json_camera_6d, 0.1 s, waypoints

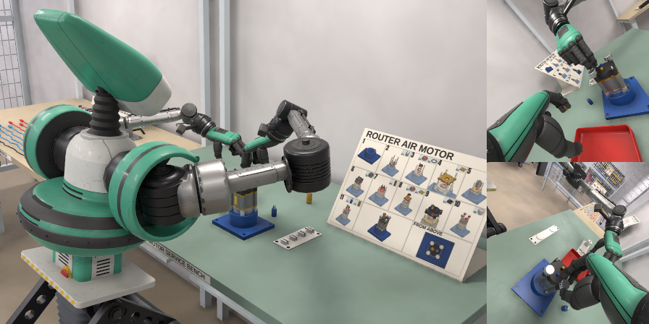R 35 41 1541, 0 95 32, -79 -20 58, 13, tips 15 34 124, 23 62 125, 6 61 125, -10 40 61, -21 40 55. L -25 14 1710, 32 93 21, -86 19 47, 68, tips 15 -5 125, 24 -88 125, 6 -88 125, -10 -40 66, -22 -39 60. Base. Camera 722, 1 -94 -34
{"right": {"position": [0.035, 0.041, 1.541], "rotation": [-0.614, 0.257, -0.746, -0.789, -0.195, 0.582], "gripper": 0.013, "thumb": [0.015, 0.034, 0.124], "index": [0.023, 0.062, 0.125], "middle": [0.006, 0.061, 0.125], "ring": [-0.010, 0.040, 0.061], "little": [-0.021, 0.040, 0.055]}, "left": {"position": [-0.025, 0.014, 1.710], "rotation": [-0.400, 0.326, -0.856, -0.860, 0.188, 0.474], "gripper": 0.068, "thumb": [0.015, -0.005, 0.125], "index": [0.024, -0.088, 0.125], "middle": [0.006, -0.088, 0.125], "ring": [-0.010, -0.040, 0.066], "little": [-0.022, -0.039, 0.060]}, "base": [0.000, 0.000, 0.000]}

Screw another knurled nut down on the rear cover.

{"right": {"position": [0.034, 0.041, 1.541], "rotation": [-0.956, 0.093, -0.278, -0.293, -0.316, 0.902], "gripper": 0.001, "thumb": [0.017, 0.052, 0.118], "index": [0.022, 0.054, 0.122], "middle": [0.006, 0.054, 0.122], "ring": [-0.010, 0.041, 0.058], "little": [-0.021, 0.040, 0.053]}, "left": {"position": [-0.025, 0.015, 1.710], "rotation": [-0.390, 0.327, -0.861, -0.866, 0.187, 0.463], "gripper": 0.069, "thumb": [0.015, -0.004, 0.125], "index": [0.024, -0.088, 0.125], "middle": [0.006, -0.087, 0.125], "ring": [-0.010, -0.040, 0.066], "little": [-0.021, -0.039, 0.060]}, "base": [0.000, 0.000, -0.001]}
